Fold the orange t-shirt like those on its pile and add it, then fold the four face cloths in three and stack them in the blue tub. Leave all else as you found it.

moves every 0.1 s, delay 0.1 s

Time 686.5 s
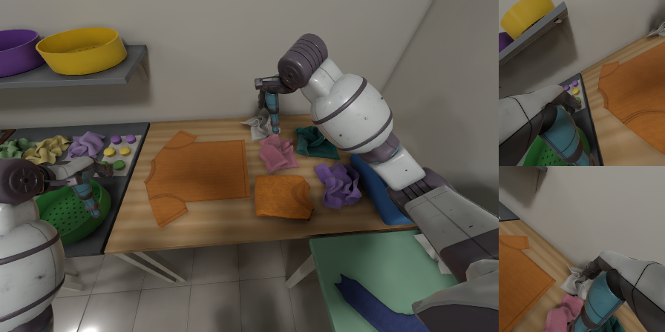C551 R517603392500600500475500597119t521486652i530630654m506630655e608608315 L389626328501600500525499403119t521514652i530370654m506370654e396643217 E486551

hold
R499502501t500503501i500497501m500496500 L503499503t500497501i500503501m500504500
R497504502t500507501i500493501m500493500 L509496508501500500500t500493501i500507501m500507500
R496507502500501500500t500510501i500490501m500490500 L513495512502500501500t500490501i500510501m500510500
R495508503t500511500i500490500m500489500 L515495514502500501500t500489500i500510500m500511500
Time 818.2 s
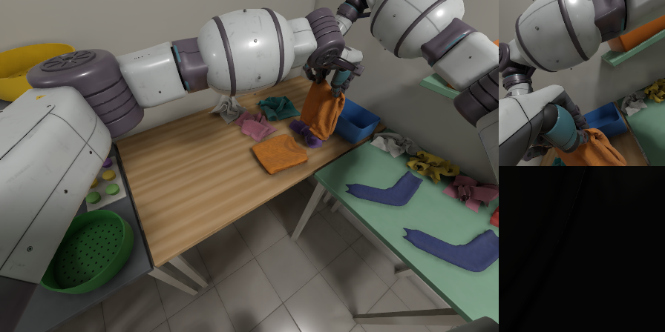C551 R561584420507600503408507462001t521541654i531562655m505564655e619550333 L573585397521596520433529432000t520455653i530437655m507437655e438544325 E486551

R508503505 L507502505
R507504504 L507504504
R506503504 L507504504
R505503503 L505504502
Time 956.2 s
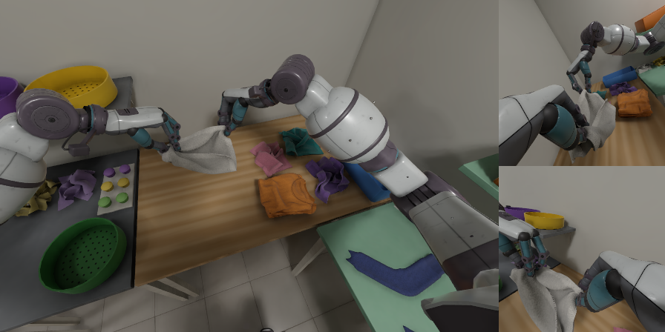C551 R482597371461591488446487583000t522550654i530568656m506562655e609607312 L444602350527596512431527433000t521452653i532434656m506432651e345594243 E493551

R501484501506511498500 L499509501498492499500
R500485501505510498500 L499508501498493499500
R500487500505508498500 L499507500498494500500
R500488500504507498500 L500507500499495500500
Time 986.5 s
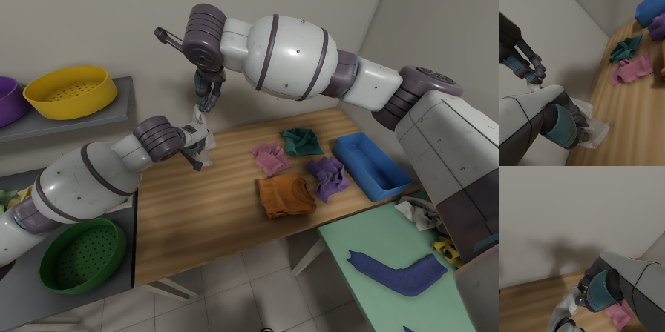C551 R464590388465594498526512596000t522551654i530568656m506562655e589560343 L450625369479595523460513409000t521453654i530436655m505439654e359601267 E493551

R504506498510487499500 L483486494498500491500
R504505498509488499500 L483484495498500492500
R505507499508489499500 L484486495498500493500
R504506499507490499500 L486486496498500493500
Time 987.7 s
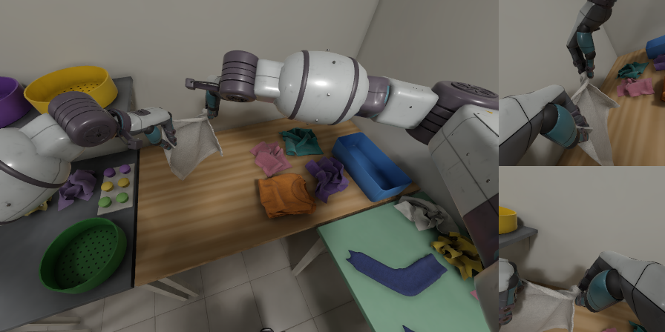C551 R468597387467594513485481597000t522551654i530568656m506561655e605563336 L435610364505598517464518408000t521452654i530436655m505439654e344587251 E493551

hold
R501500501
hold
hold
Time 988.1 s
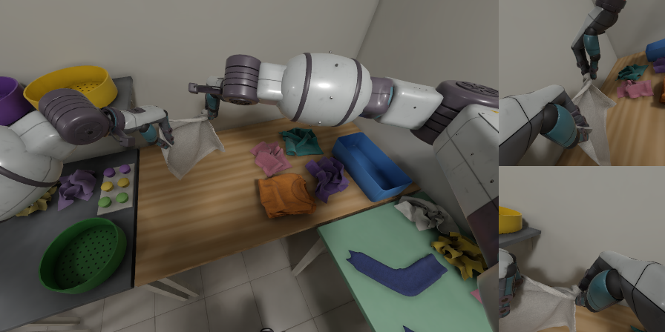C551 R468597387467593514483480596000t522551654i530568656m506561655e605562336 L434609364507598517464518408000t521452654i530436655m505439654e344586250 E493551

Re499507499
Re497521496
Re494533494
Re492537493
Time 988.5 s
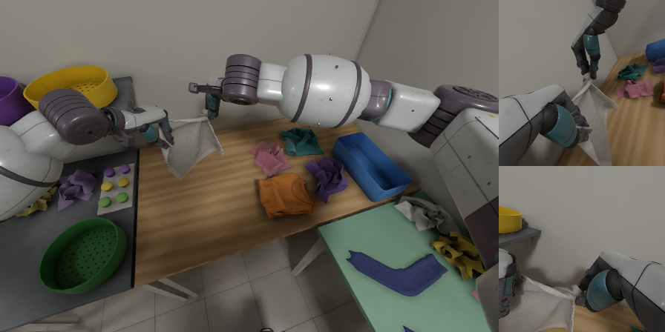C551 R468597387467593513483480597000t522551654i530568656m506561655e604570334 L434609364506598517464518408000t521452654i530436655m505439654e344586250 E493551

R500501500e491538492
Re489538491
Re487537490
Re485537489
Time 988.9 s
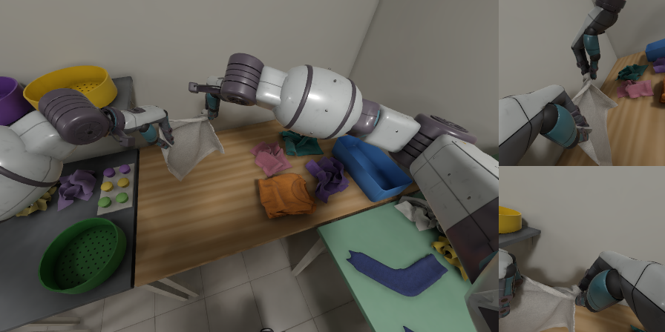C551 R468597387467593513483480597000t522551654i530568656m506561655e600586331 L434609364506598517464518408000t521452654i530436655m505439654e344586250 E493551

Re484536489
Re482536488
Re480536487
Re478535486
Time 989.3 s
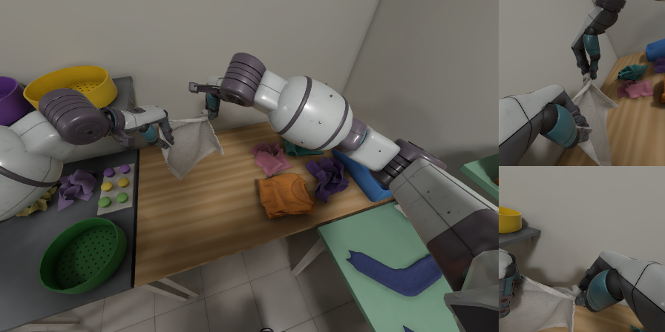C551 R468597387467593513483481597000t522551654i530568656m506561655e592601325 L434609364506598517464518408000t521452654i530436655m505439654e344586250 E493551

Re475534485
Re474533485
Re472531484
Re470530483
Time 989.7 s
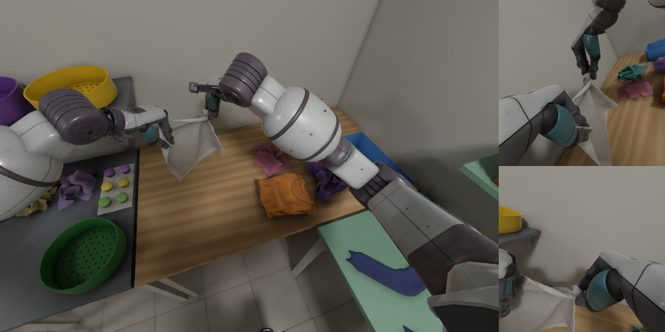C551 R469597387467593513483480597000t522551654i530568656m506561655e582615319 L434609364506598517464518408000t521452654i530436655m505439654e344586250 E493551

R500499500501500499500e468528483
R500500500e466527482
Re470522484
hold
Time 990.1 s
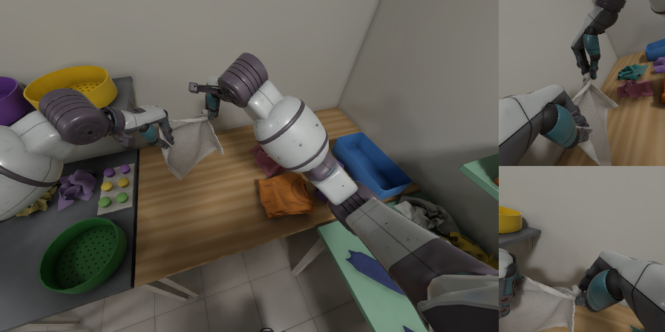C551 R468597387467593513483480597000t522551654i530568656m506561655e568626312 L434609364506598517464518408000t521452654i530436655m505439654e344586250 E493551

hold
hold
hold
hold
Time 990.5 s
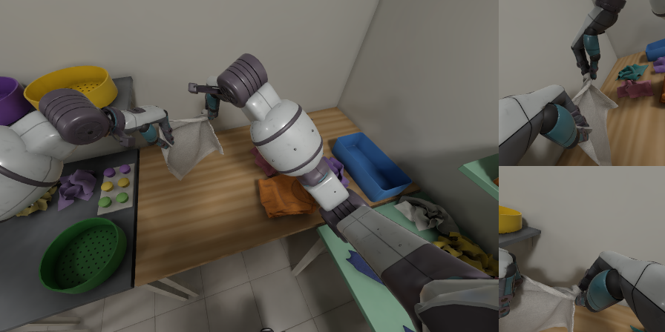C551 R468597387468594514483480597000t522551654i530568656m506561655e567627311 L434610364506598517464518408000t521452654i530436655m505439654e344586250 E493551

R500500500
hold
hold
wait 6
R506500490500499500500 L504499493
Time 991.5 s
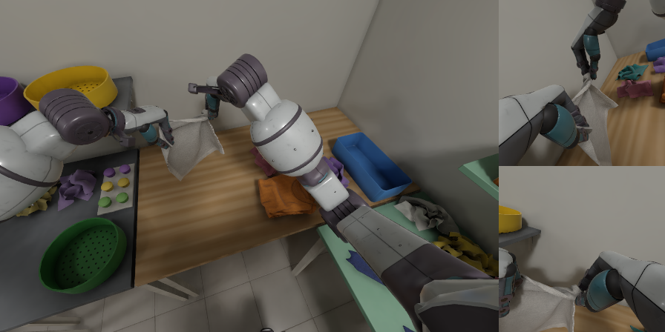C551 R468597387468594514483480597000t522551654i530568656m506561655e567627311 L434610364506598517464518408000t521452654i530436655m505439654e344586250 E493551

R512501480499499500500 L507498486
R515503473499499500500 L509498481500499500500
R515503472499499500500 L510498480499498500500m502511494
R516506473 L510499481
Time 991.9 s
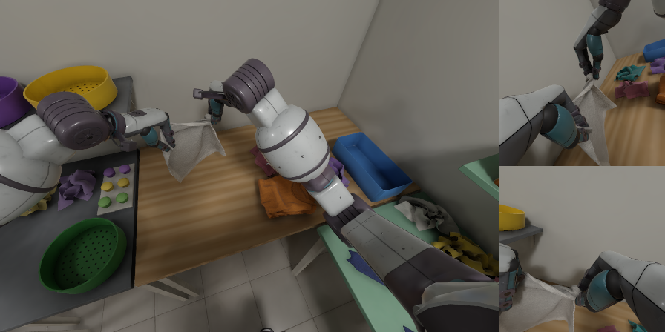C551 R473598379467594513482481596000t522551654i530568656m506561655e572631306 L437609358506598517465518408000t521452654i530436655m505439654e343586248 E493551

R517509474499499499500 L509499482
R516514473498498499500 L508499483499498500500
R516516474498498499500 L508499483
R515520477498498499500 L508499485499498500500e499498500
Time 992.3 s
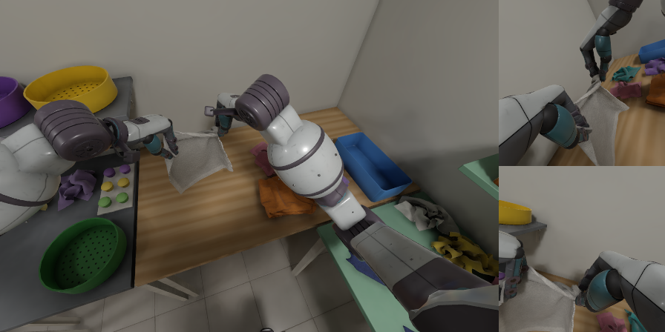C551 R479602368467594511481482596000t522551654i530568656m506561655e580635298 L441608350506599516466517407000t521452654i531436655m506438654e343587247 E493551

R514525482498498499500 L506501489498497500500
R510532491497497499500 L503508496498496500500
R507538499496496499500 L500517504498495501500
R505543507497495499500 L498530512497493501500
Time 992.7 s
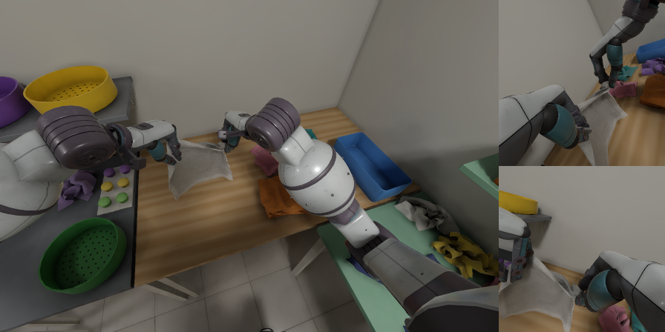C551 R483613362468594507477485596000t522551654i530568656m506561654e587639288 L444610347505599514468514406000t521452654i531436655m507438654e344589248 E493551

R504544513497495499500 L497537519498492501500
R503540522498496499500 L495536527499492500500
R501533530499496499500 L492530534499491500500
R500530533499496499500 L491527536500491501500
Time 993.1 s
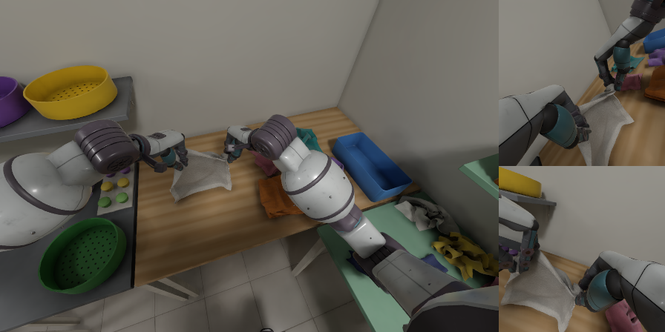C551 R483629368468595502471488595000t523551654i530569656m506560654e589640285 L444625355503599510476510403000t521452654i531436655m507438655e350598253 E493551

R500530533499497499500 L491527534501492501500
R501529531500497499500 L491526531501493501500
R501528528500497499500t503536483 L491525528501494502500e512511510
R502525525 L492523526502494502500e511510509
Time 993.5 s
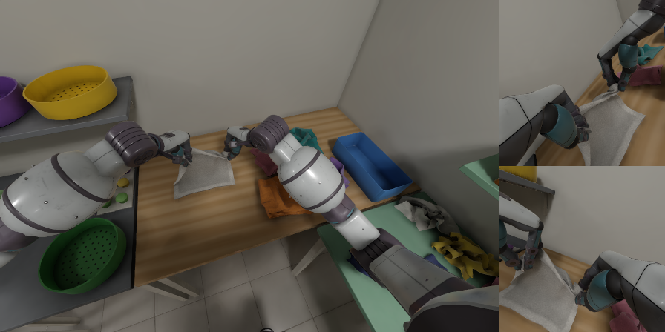C551 R481641381468595498465490593000t523552654i530570656m506560654e587639288 L443637368501600508483508402000t521452654i531436655m507438655e357604259 E493551

R502523523501499499500 L492521524502494502500
R502521520501499499500 L492519521502495501500
R502519517 L492516519502495501500
R502517515 L492514517501495501500
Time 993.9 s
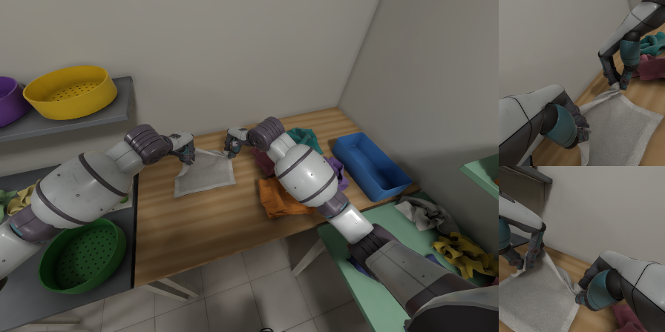C551 R480649390468595498463490592000t523553653i530571656m507554651e585639290 L441646377498600509487509401000t521452654i531436655m507438655e362608262 E493551

R503515513 L492513515
R503512512 L493511514501496501500
R504512510 L493509512502496501500
R504510509 L493508511502496501500
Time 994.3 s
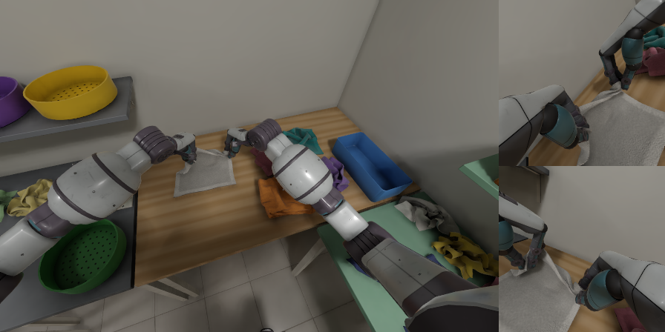C551 R479654395468595498463490592000t523553653i530571656m507554651e583638292 L441652383497600509489509401000t521452654i531436655m507438655e365611265 E493551

R504509507 L492507509501496500500
R504506505 L493504506
hold
hold
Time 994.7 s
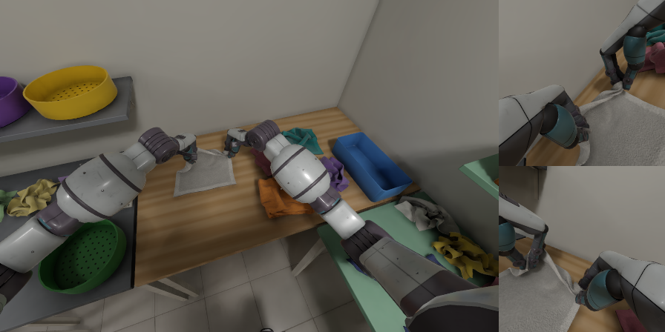C551 R479657397468595498464489593000t523553653i530571656m507554651e582638292 L440655385496599510490509401000t521452654i531436655m507438655e366612265 E493551

hold
Rt503530486i499475489m500499499 Lt504468486i498522490m500509495
Rt500508495i499491495m499513503 Lt502487494i499505497m499495498
R505502501t499486499i499509498m499530506 Lt501510499i499486500m499483500
Rt498477501i498517500m499523504 Lt500519500i499484499m499477501
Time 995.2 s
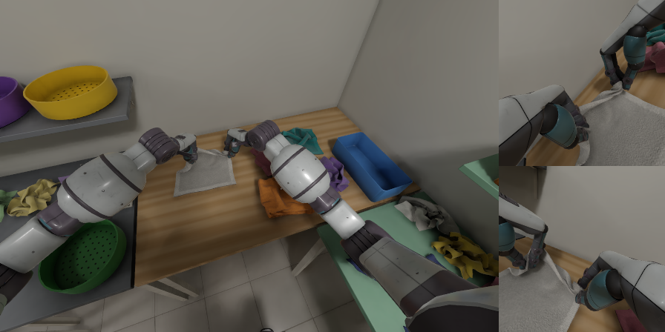C551 R479657397468595498464489593000t523555652i532573656m506560652e582638292 L440655385496599510491509401000t521451653i530434655m507434654e366612265 E493551

Rt498473501i498514499m500515500 Lt501522501i499478499m499481500
Rt499484501i499508500m500508499 Lt500513501i500486500
Rt500495500 Lt500504500i500494500m500497500
Ri500499500 Lt500499500
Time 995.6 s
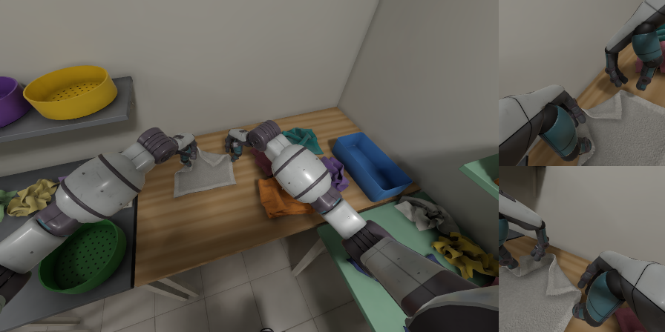C551 R480657397469595498464490593036t521529653i529587655m506583654e583638292 L439654386496599510493510401039t521471653i529413655m506413654e366612265 E493551

hold
Lm500501500
hold
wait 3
R500498499500499500500 L500499499
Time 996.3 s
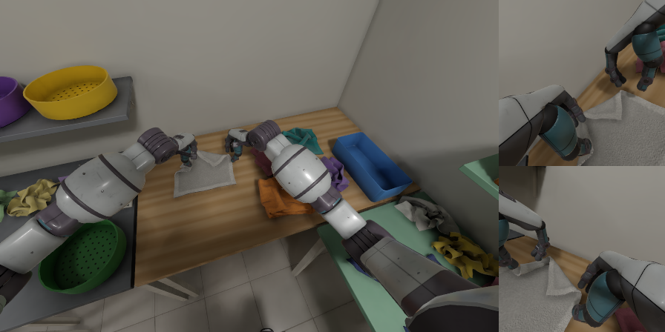C551 R480657397469595498464490593036t522530653i529586655m505586655e583638292 L439654386496599510493510401037t521470653i529413655m506414654e366612265 E493551

R501494498500498499500 L500497497500501500500
R501490497500498499500 L500495495500502500500
R501489496500498499500 L500494493500503500500
R502489494500497498500 L500494490500503499500
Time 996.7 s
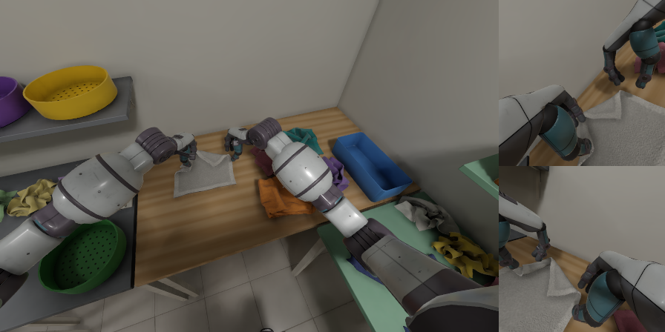C551 R481654396470595498461490592036t522530653i529586655m505586655e584637293 L439653384496599510490510401037t521470653i529413655m506414654e365611264 E493551

R502488493501497498500 L499495488500504499500
R502489491501496498500 L497496486500505499500
R502493488501494498500 L497497483499506499500
R501496484501491496500 L493499479498508499500e481484484
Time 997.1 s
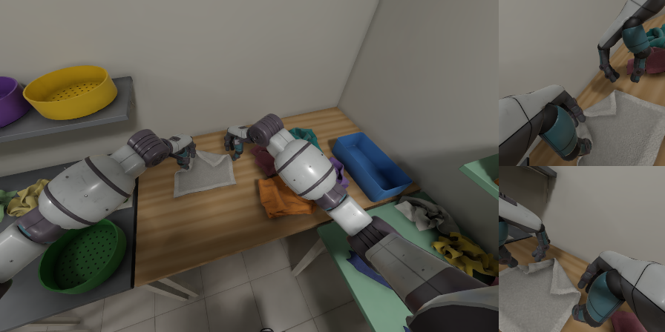C551 R482650392473596498455490589036t522530653i529586655m505586655e587636294 L438651378498599510484510402037t521470653i529413655m506414654e360608259 E493551

R500500478502487493500 L490501474498512499500
R497502474502484492500 L485504472497514499500
R495506472502483491500 L484507471497515498500
R495507475502483492500 L485508475497513498500
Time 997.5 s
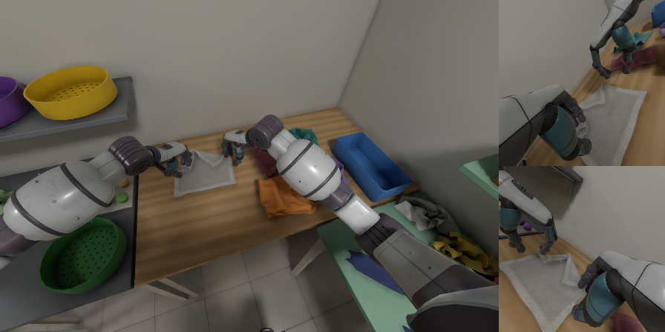C551 R481651382485599497436493577036t522530653i529586655m505586655e592633296 L433652367501600508465507407037t521470653i529413655m506414654e350599250 E493551

R495509479502485493500 L489509481497511499500
R496511484502488494500 L493511487497509500500
R497512488501490495500 L494512491498507501500
R497512491501492496500 L495512493498506501500
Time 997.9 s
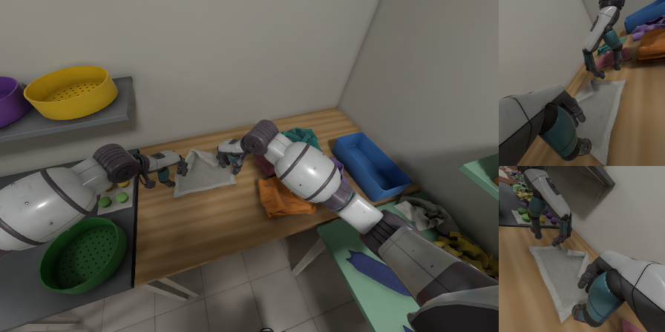C551 R480655374495600498423497563036t522530653i529586655m505586655e594631297 L429656360502600504453505412037t521470653i529413655m506414654e346594245 E493551

R497512493501493497500 L496511495498505501500
R497511494501494498500 L498510497499504500500
R498509496501495498500 L499509498499504500500
R498507497500496498500 L499507498
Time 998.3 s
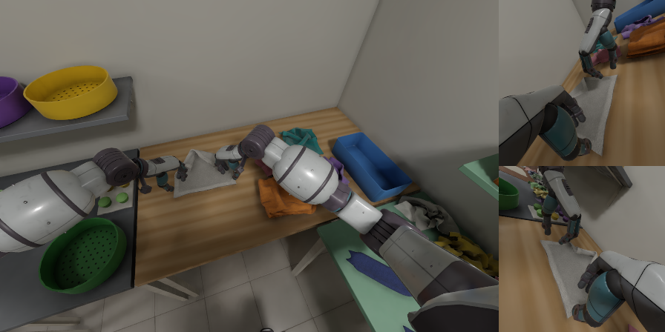C551 R479660372499600500417499556036t522530653i529586655m505586655e594631297 L428661358501600502447503415037t521470653i529413655m506414654e345593245 E493551

R499504499
L500501500
hold
hold
hold
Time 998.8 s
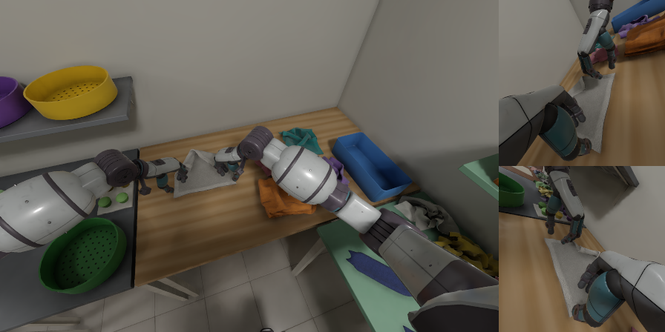C551 R479661372500600500416500554036t522530653i529586655m505586655e594631298 L428662358501600502446502416037t521470653i529413655m506414654e345594245 E493551

R500502500 L501503500
R499505501 L502506499
R499509501 L503509498
R499511502 L503511498
R499512502 L503513498
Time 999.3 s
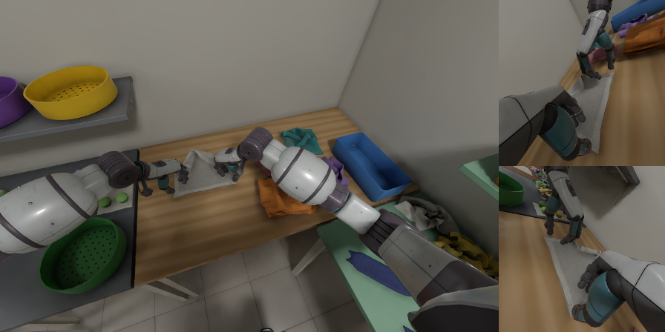C551 R479664372500600500416500554036t522530653i529586655m505586655e593631297 L429664357501600502446502416037t521470653i529413655m506414654e346595245 E493551

R499512502 L503512499
R500510502 L502510499
R500507501 L502507499
R500504501
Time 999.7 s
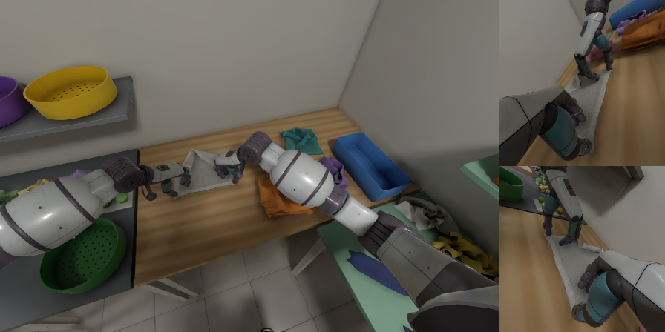C551 R478668373500600500416500554035t522530653i530586655m505585654e593632296 L430669357501600502446502416037t521470653i529413655m506414654e347597245 E493551

Rm500501500 L501505500i501501500
hold
Ri501501500 L500504500t502500500
Rt500502500i500499500m500499500 Lt502499500i500502500m500502500
Rt500505500i500496500m500496500 Lt502496500i500505500m500505500
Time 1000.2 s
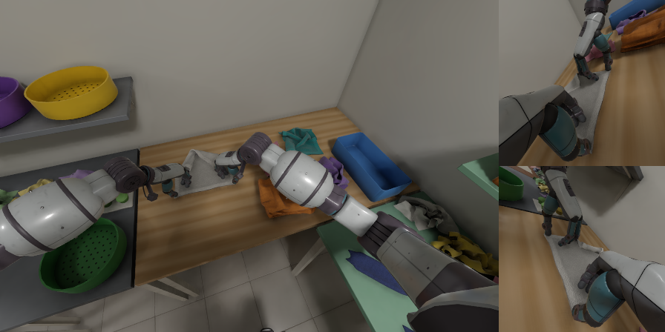C551 R478668373499600500416500554035t522530653i530585654m506585654e592632296 L430669357501600502446502416036t520470653i530414655m506414654e347597245 E493551

hold
Rt500505500i500495500m500496500 Li500505500m500505500
Rt500504500i500495500m500496500 Lt501496500i500506500m500505500
Rt500504500i500495500m500496500 Lt501496500i500506500m500505500
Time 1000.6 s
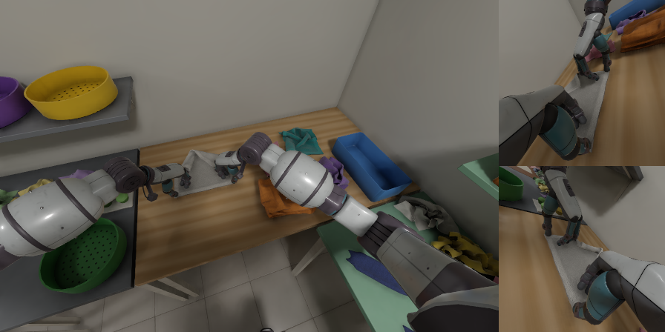C551 R478668373499600500416499554025t522535653i530581655m506581654e592632296 L430669357501600502446502416028t520468653i530419655m506420655e347597245 E493551

Rt500504500i500494500m500495500 Lt501495500i500506500m500505500
Rt500504500i500494500m500495500 Lt501495500i500507499m500505500
R501504500500500499500t500504500i500498499m500495500 Lt501495500i500508499m500506500
Rt500504500m500495500 Lt501495500i500508499m500506500
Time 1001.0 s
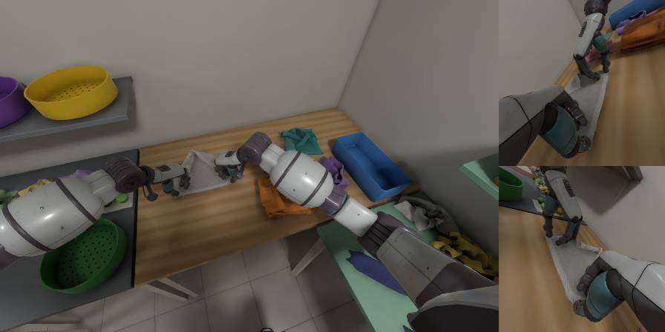C551 R478668373499600500416499554017t522540653i530578655m506576655e592632296 L431669357501600502446502416019t521464653i530424655m506426655e347597245 E493551

Rt500505500i500500499m500495500 Lt501495500i499507499m500506499
Rt500505500m500495500 Lt501495500i499502499m500506499
Rt500505500m500494500 Lt500494500m500506500
Rt500505500m500494500 Lt500494500m500505500
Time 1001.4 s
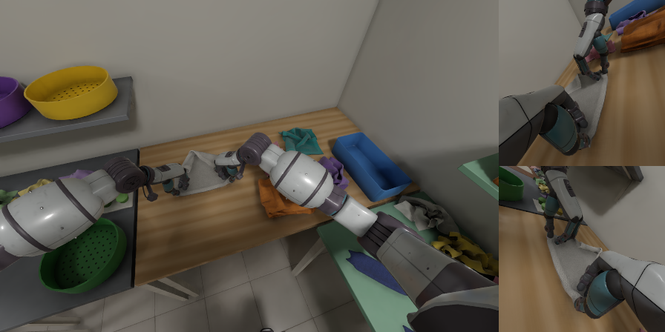C551 R478668373499600500416499554010t522545653i530579654m505571655e592632296 L431669357501600502446502416010t521460654i530428655m506433655e347597245 E493551

Rt500505500m500499499 Lt500494500m500505500
Rt500505500i500501500 Lt500493500m500506500
Rt500505499 Lt500493499
Rt500505499 Lt501492499m500503499
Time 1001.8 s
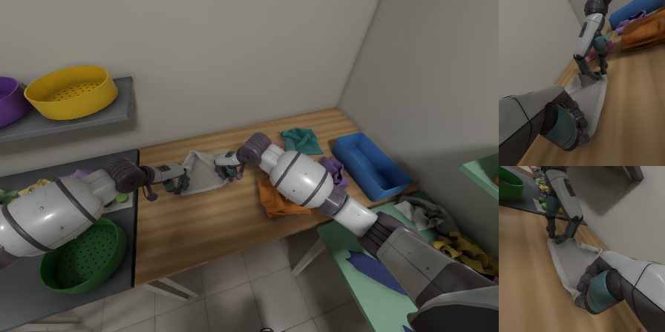C551 R478668373500600500416499554005t522550654i530579654m505571654e592632296 L431669357501600502446502416001t521454654i530427655m506438655e347597245 E493551

Rt500503499 Lt501493499
Rt501513495i500492498m501496498
Rt503525489i500484495m501491496 Lt500494500
Rt504533484i499479492m501488494 Lt501494498i500504499m500503499
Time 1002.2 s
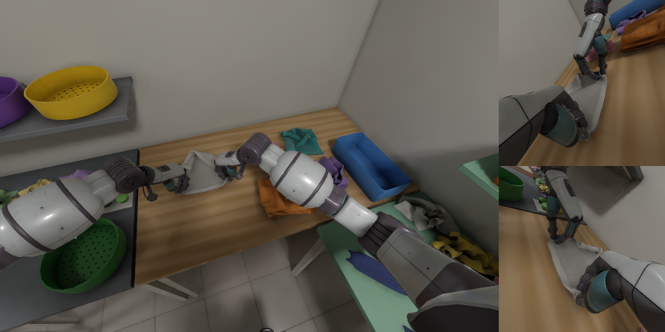C551 R478668373500600500416499554000t522554652i530576654m506571654e592632296 L431669357501600502446502416000t521449654i530427655m506439655e347597245 E493551

Ri499481493m500488495 Lt502481493i500512496m501507497
Lt504470486i500520492m501511494
Lt504469484i499519491m501512493
Li499519492
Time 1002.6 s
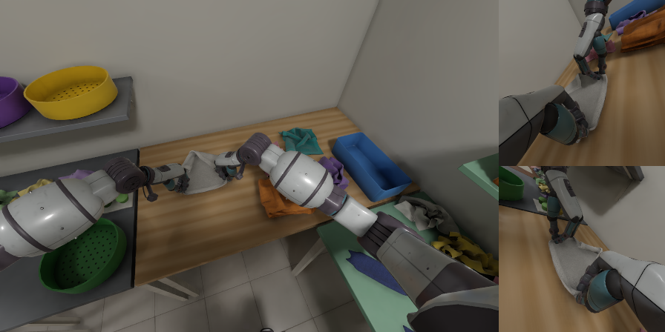C551 R478668373500600500416499554000t522555652i529576653m505570654e592632296 L431669357501600502446503416000t521442652i530431653m505442653e348597245 E493551

hold
Lt505472486
Lt504473486
Lm501503498
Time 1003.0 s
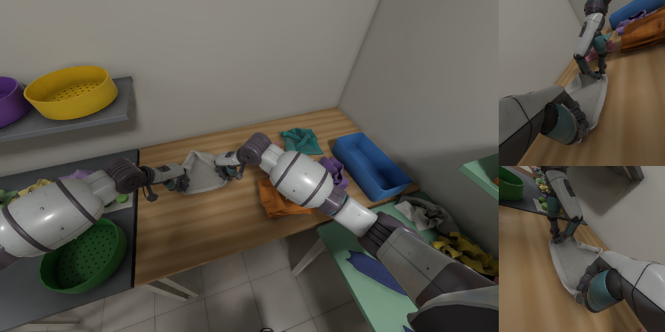C551 R478668373500600500416500554000t522555652i529576653m505570654e592632296 L431669357501600502446503416000t521440651i532431654m506447650e348597245 E493551

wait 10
Lt504479489i498516493m501500500
Lt501499498i499503498m500488503
Lt500524502i500488500m498472505
Lt500525503i500483501m499465506
Lt499530503i500481502m499471503
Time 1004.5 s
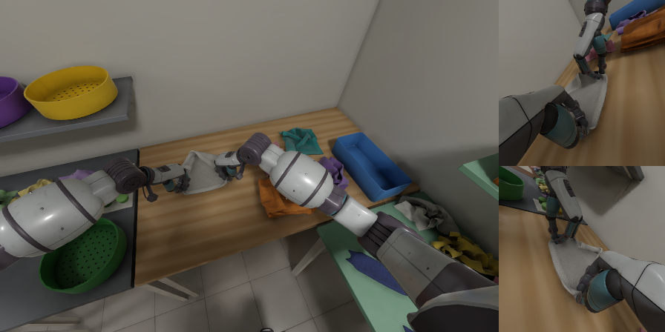C551 R478668373500600500416500554000t522555652i529576653m505570654e592632296 L431669357501600502446503416011t521454652i531422654m505425654e348597245 E493551

Lt500526501i497485501m502481500
L500503500t500523500i497491500m502487499
Lt500518500
L500501500t500505501m500494500
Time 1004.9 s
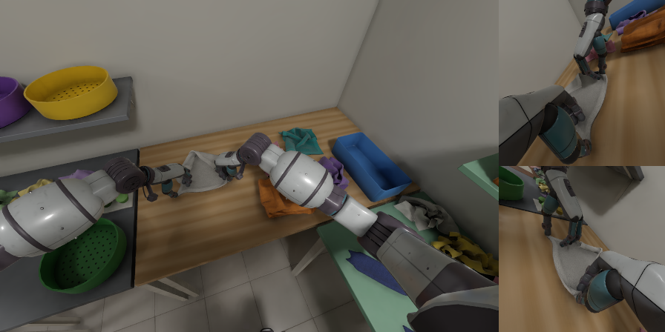C551 R478668373500600500416500554000t522555652i529576653m505570654e592632296 L431669357501600502446502416049t521476652i529408654m507406653e348598245 E493551

L499498500t501487499i501506499m499504500
L499494500t502472496i501515498m499510499
L500490500t503462490i501522495m500514498
L500489500t503471491i500517496m500510498
